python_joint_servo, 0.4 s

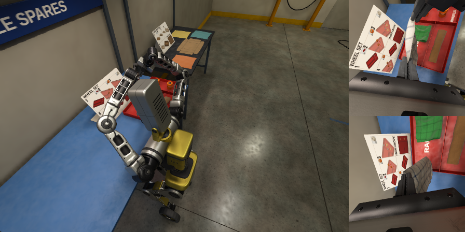R joints 159 68 -103 101 -73 107 116, 365 -353 366, 55 0 -84, -83 -14 -54, 2. L joints 131 -12 -70 67 -80 81 3, 346 -226 364, 41 -49 -77, -91 -14 -39, 3. Torso joints 314. Base. Camera -219 475 1005, 25 -63 -74, -93 -37 0
right.servo_j([2.771, 1.189, -1.802, 1.771, -1.277, 1.864, 2.031])
right.gripper.move(0.002)
left.servo_j([2.289, -0.216, -1.229, 1.172, -1.405, 1.418, 0.045])
left.gripper.move(0.003)
torso.move(0.314)
base.move(0.000, 0.000, 0.000)

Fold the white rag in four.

right.servo_j([2.766, 1.269, -1.746, 1.787, -1.386, 1.956, 2.074])
right.gripper.move(0.000)
left.servo_j([2.253, -0.301, -1.204, 1.046, -1.412, 1.341, -0.133])
left.gripper.move(0.005)
